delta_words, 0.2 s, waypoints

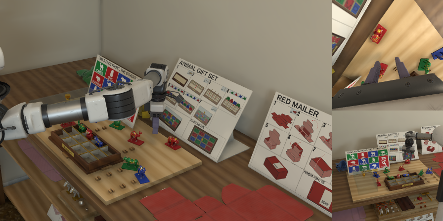R 3 805 1474, -1 100 -1, 5 -1 -100, 41. Base. Camera 913, 2 44 90, 100 -5 0

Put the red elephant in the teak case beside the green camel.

R right 32 away 7 cw 20 tipright 1 B500500500
